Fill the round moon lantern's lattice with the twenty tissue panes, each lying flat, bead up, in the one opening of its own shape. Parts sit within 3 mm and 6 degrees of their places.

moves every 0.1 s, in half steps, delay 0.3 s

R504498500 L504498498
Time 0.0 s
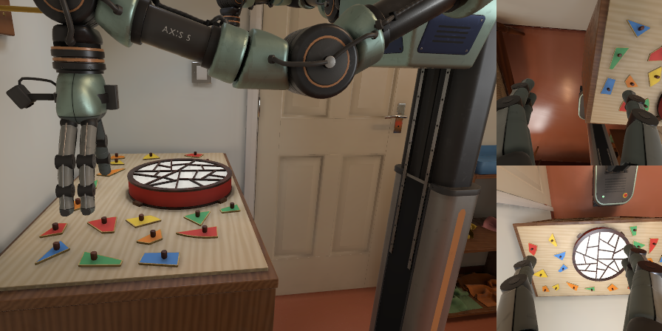C516 R487506529500600500518500402126t500425646i512574647m488574647e547432579 L447539361500600500482500598126t500575645i512426647m488426647e524496375

hold
R506500497498498500500
R507504491494496501500
R508508483490492499500
R509512477488490497500
R511516471484486498500
R512518460478484498500
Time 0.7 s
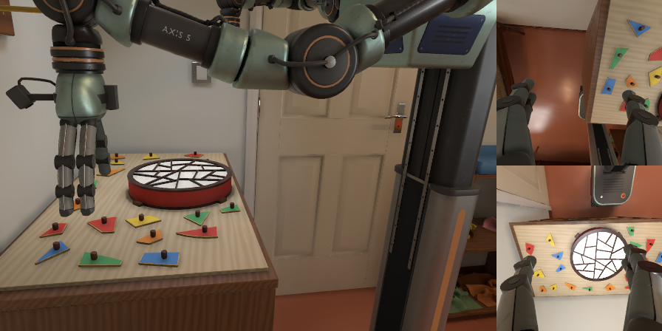C516 R487507527501600495522495403126t500425646i512574647m488574647e547435580 L447539361500600500482500598126t500575645i512426647m488426647e524496375

R513520454474482499500
R515520452472480499500
R514520446468478502500
R515518438462478504500
R515516434460478506500e503550510
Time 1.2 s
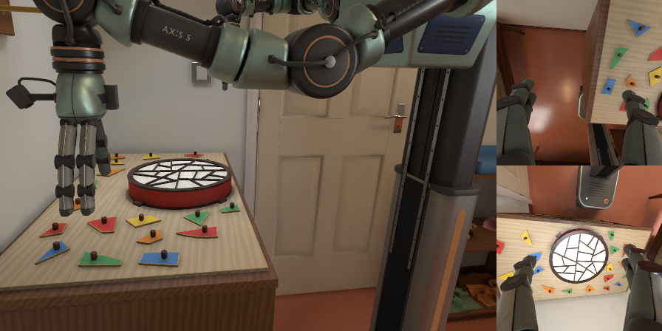C516 R489512517504597477535477409126t500425646i512574647m488574647e546439580 L447539361500600500482500598126t500575645i512426647m488426647e524496375

R513512434459478509500e507546507
R511510432455480513500e504544504
R509504433453484515500e511556505
R507500435452488519500e512556503 L502498500
R503498437452492523500e514562502
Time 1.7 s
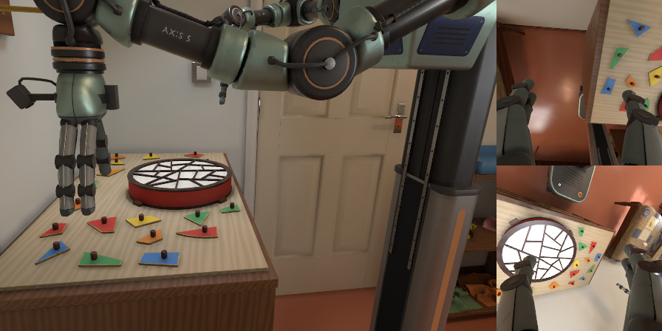C516 R491516497505582442555449433126t500425646i512574647m488574647e547451582 L447538361500600500482500598126t500575645i512426647m488426647e524496375

R498494442453496525500e520564500
R492492449455500529500e524568497
R485490457457508531500e530568495
R480492466461514532500e537568492
R475494477464522534500e541570489
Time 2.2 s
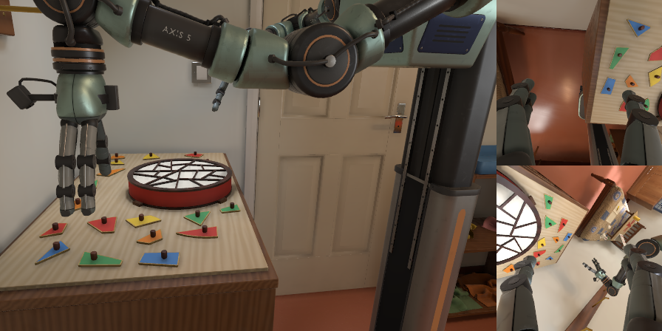C516 R489515482494552415570441459126t500425646i512574647m488574647e552466582 L447539362500600500482500598126t500575645i512426647m488426647e524496375

R466496488468532534500
R456496501469546528500
R445496514470560515500
R443498529470566501500
R448504542473568493500
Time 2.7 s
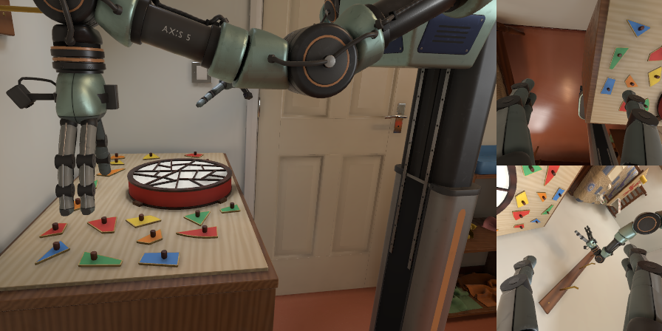C516 R480514478463522410574448457126t500425646i512574647m488574647e563483579 L447539362500600500482500598126t500575645i512426647m488426647e524496375

R458516553477568489500
R469532564480568482500
R482548572481570476500
R500560574485566472500
R516572575488562465500
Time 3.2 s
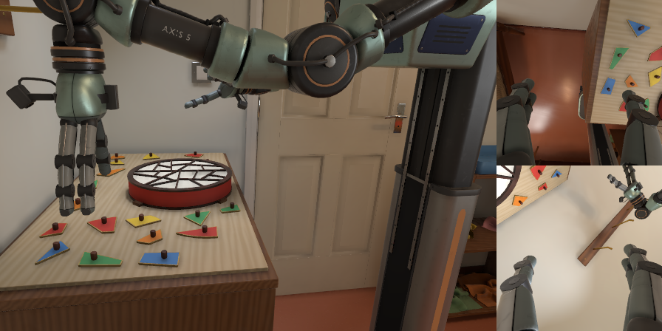C516 R466517490418509443537433436126t500425646i512574647m488574647e578501569 L447539361500600500482500598126t500575645i512426647m488426647e524496375

R532580569490558461500
R547588561489554457500
R562592551491550453500
R575590538491544453500
R588588528490540451500
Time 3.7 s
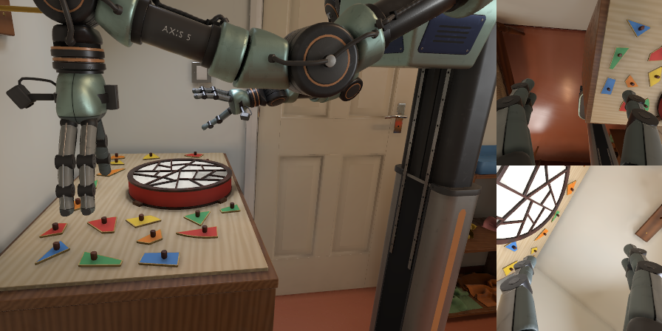C516 R471539510407537493474423441126t500425646i512574647m488574647e594512554 L447539361500600500482500598126t500575645i512426647m488426647e524496375

R597584517490536449500
R599574505490530449500
R602568495490526451500
R603558484488524451500
R602548479489520453500
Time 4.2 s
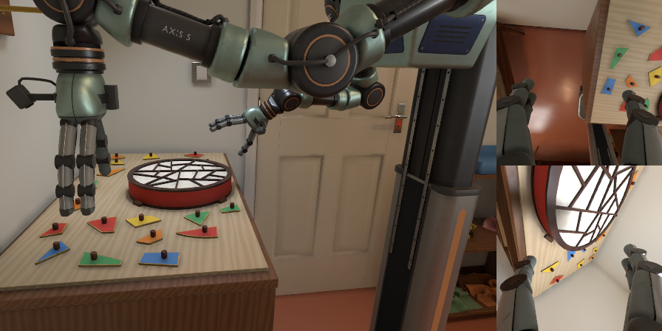C516 R492560516430570513431439461126t500425646i512574647m488574647e607516538 L447539361500600500482500598126t500575645i512426647m488426647e524495375

R598538473487516457500
R593532469487512459500
R587524468486510461500
R579516467486508465500
R571510468488506469500
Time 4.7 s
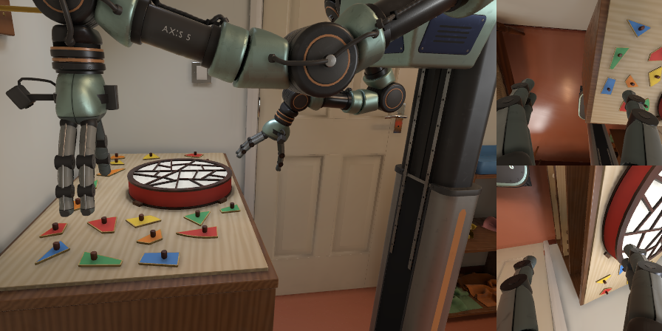C516 R518573510465593514408468479126t500425646i512574647m488574647e616517522 L447539361500600500482500598126t500575645i512426647m488426647e524495375

R563504471489504473500
R555502472489504477500
R546500477492504481500
R536500480492502485500
R526498485495500489500
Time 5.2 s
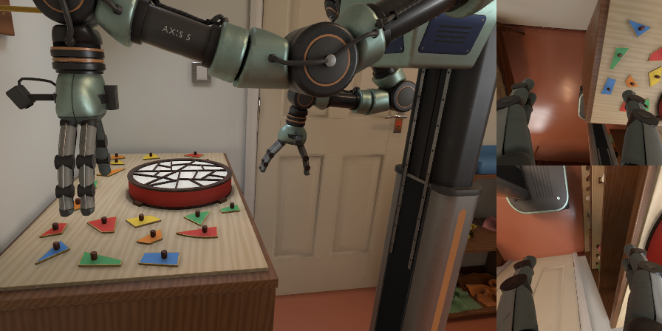C516 R536576502491599505401491486126t500425646i512574647m488574647e620515513 L447539361500600500482500598126t500575645i512426647m488426647e524495375

R517498490495500492500
R510498497
R504498500
hold
hold
